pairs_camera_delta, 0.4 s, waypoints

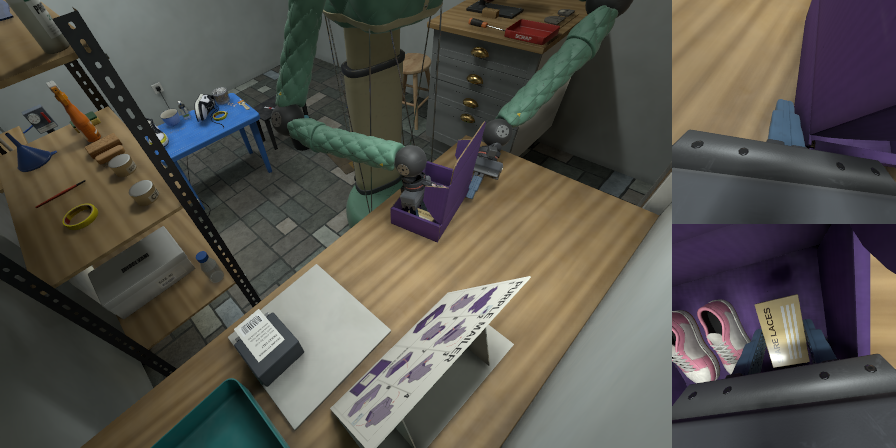R 272 -29 1089, 30 71 64, -57 67 -47, 49. L 437 -94 1102, -35 93 13, -81 -37 45, 0. Base. Camera 860, -13 -64 -76

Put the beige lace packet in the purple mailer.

R: position x=+0 y=+0 z=+0 rotation rx=+0.0 ry=+0.0 rz=+0.0 grip=+15 | L: position x=+0 y=+0 z=+0
